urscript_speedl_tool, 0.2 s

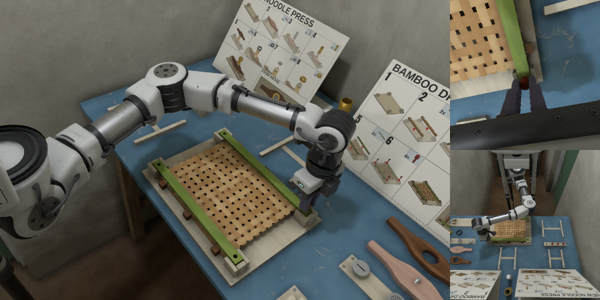R 235 668 505, 1 100 0, 79 0 61, 14. Base. Camera 739, 5 71 70, 100 -7 0

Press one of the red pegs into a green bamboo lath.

speedl(in_tool([0.000, 0.000, 0.023, 0.00, 0.00, 0.00]), a=5)
rq_move(255)
set_base([0.000, 0.000, 0.00])
